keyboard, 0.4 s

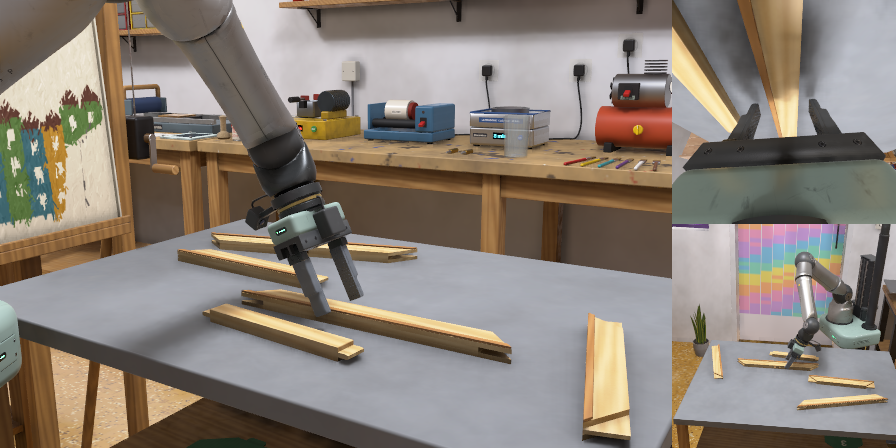R -3 310 943, 36 90 -25, 56 0 83, 68. Camera 340, 0 22 98, 100 2 0

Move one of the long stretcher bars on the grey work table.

> d4 f10 s3
